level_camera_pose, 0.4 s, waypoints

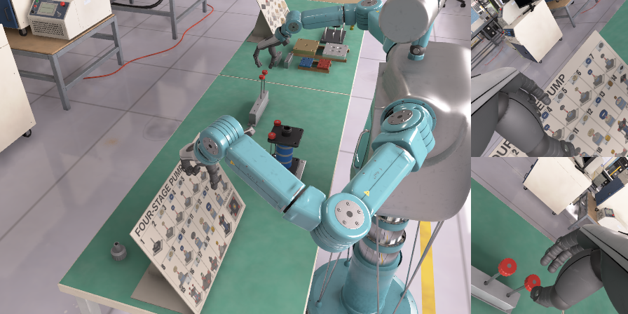R 129 792 1649, 0 100 0, -91 0 42, 32, tips 15 23 124, 24 71 125, 7 70 125. L -81 675 782, 9 99 11, 79 0 -61, 44, tips 15 -6 124, 15 -87 125, 6 -44 74. Base. Camera 1783, 0 62 79, 100 0 0
R532698662500600500409500542032t500500500i500500500m500500500 L480669445509599511579500439044t500500500i500500500m500500500 B500500500

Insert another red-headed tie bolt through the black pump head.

R532706662500600500409500542032
